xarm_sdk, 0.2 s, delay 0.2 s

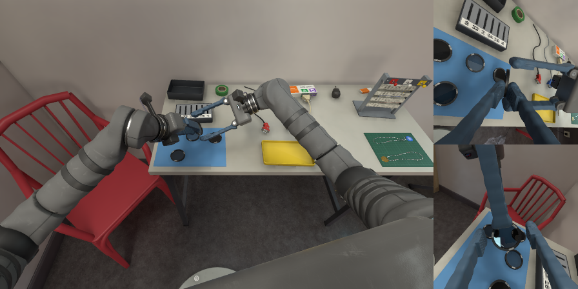R 563 -93 124, 10 91 -41, 87 12 48, 70. L 551 -65 132, 46 -58 -67, -19 -81 56, 4. Camera 92 -20 637, 59 -16 -79, -26 -97 0
right.set_servo_cartesian([563.0, -92.7, 124.3, 130.7, -50.7, 140.2])
right.set_gripper_position(479)
left.set_servo_cartesian([550.9, -64.8, 132.1, 140.4, -28.9, 8.3])
left.set_gripper_position(26)

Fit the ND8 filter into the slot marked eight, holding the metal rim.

right.set_servo_cartesian([553.9, -127.7, 141.2, 131.7, -52.0, 135.8])
left.set_servo_cartesian([571.8, -62.7, 129.9, 144.9, -28.8, 5.7])
left.set_gripper_position(0)
